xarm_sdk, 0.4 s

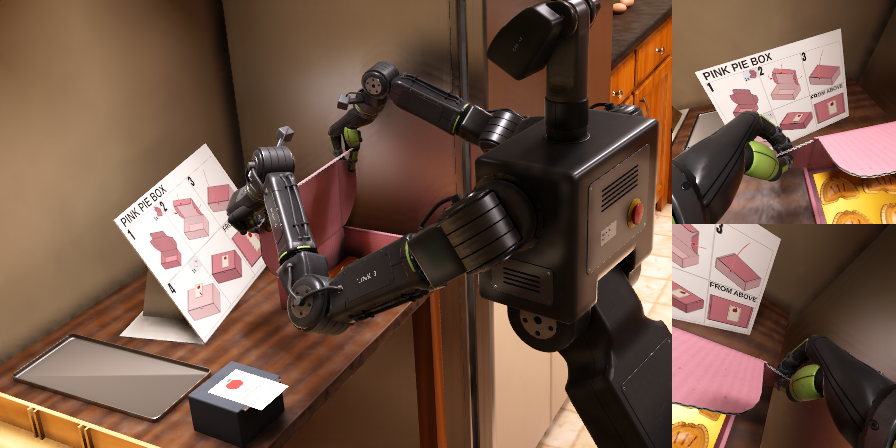R 693 -242 210, -8 7 -99, 100 -1 -9, 0, tips 14 39 124, 23 52 126, 5 53 125, -10 42 56, -22 42 51. L 638 82 208, 8 -45 -89, -94 -32 8, 0, tips 14 -38 123, 23 -51 124, 6 -52 124, -10 -42 57, -22 -41 51. Base. Camera -658 1257 992, 62 -66 -41, -75 -65 -9
right.set_servo_cartesian([692.8, -241.7, 210.0, -175.1, -4.2, 88.9])
right.set_gripper_position(0)
right.move_thumb(14.3, 39.5, 124.4)
right.move_index(23.2, 51.7, 126.0)
right.move_middle(5.4, 53.3, 125.0)
right.move_ring(-10.2, 42.0, 56.4)
right.move_little(-22.0, 41.7, 51.3)
left.set_servo_cartesian([638.0, 82.5, 207.6, 175.0, -27.0, -68.9])
left.set_gripper_position(0)
left.move_thumb(14.4, -38.1, 123.4)
left.move_index(22.8, -50.8, 124.5)
left.move_middle(6.2, -52.4, 124.4)
left.move_ring(-9.6, -41.6, 56.8)
left.move_little(-21.6, -41.4, 51.5)
base.move(0.0, 0.0, 0.0)

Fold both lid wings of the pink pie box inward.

right.set_servo_cartesian([680.0, -240.6, 210.0, -171.5, -11.9, 72.9])
right.move_thumb(16.4, 57.7, 117.5)
right.move_index(21.4, 40.9, 121.2)
right.move_middle(6.1, 45.3, 121.0)
right.move_ring(-10.3, 42.1, 56.3)
right.move_little(-21.7, 41.6, 51.2)
left.set_servo_cartesian([626.7, 74.7, 207.3, 172.0, -29.9, -53.1])
left.set_gripper_position(4)
left.move_thumb(16.5, -51.6, 118.4)
left.move_index(21.7, -44.4, 121.8)
left.move_middle(5.3, -44.9, 120.5)
left.move_ring(-10.6, -42.5, 55.9)
left.move_little(-21.6, -42.2, 50.6)
base.move(0.0, -0.1, 0.0)
